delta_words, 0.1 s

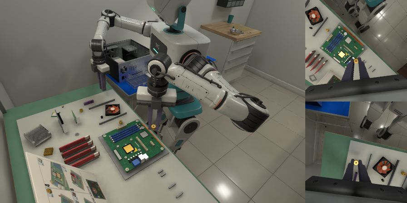R -253 625 883, 0 100 0, 66 0 -76, 17. L 39 505 479, 1 100 0, 100 -1 -4, 16. Base. Camera 703, 4 63 78, 100 -7 0

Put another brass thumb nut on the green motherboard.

R near 1 tipaway 0 close 17 L right 1 tipaway 0 close 16 B500500551
